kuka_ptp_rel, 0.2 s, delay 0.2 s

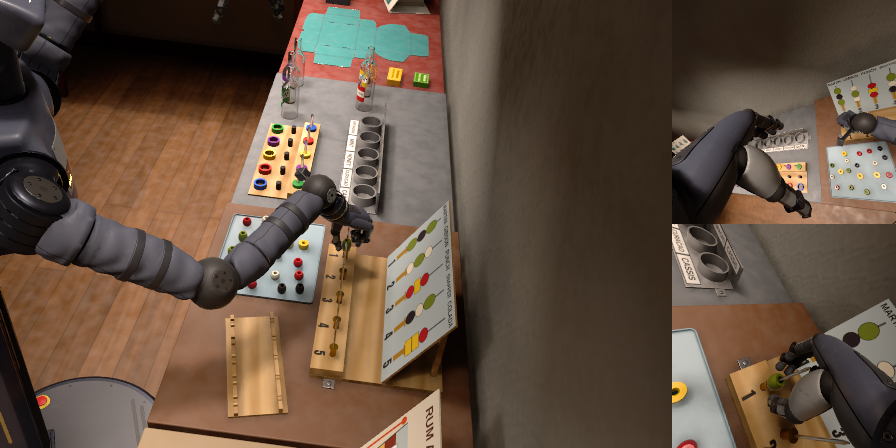R joints 55 11 -49 64 29 -66 26, 703 -69 941, 0 0 -100, 98 21 0, 33, tips 15 23 124, 24 71 126, 7 71 125, -10 40 64, -21 39 60. L joints 139 21 -88 80 100 -98 60, 491 54 1453, 0 0 -100, -100 0 0, 96, tips 15 12 123, 21 -106 124, 4 -106 125, -13 -107 122, -28 -104 102. Torso joints 772. Base. Camera 195 -1145 1977, 31 71 -64, 94 -33 9

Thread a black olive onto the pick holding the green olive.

R: PTP_REL {A1 2.55, A2 0.61, A3 1.37, A4 3.49, A5 1.33, A6 -5.41, A7 0.22}
R: GRIP(30.8)
R: SET_thumb({thumb_x -0.1, thumb_y 2.1, thumb_z 0.0})
R: SET_index({index_x 0.0, index_y -2.9, index_z 0.0})
R: SET_middle({middle_x 0.0, middle_y -1.1, middle_z 0.0})
L: PTP_REL {A1 -0.02, A2 -0.04, A3 -0.01, A4 -0.06, A5 -0.01, A6 0.01, A7 -0.03}
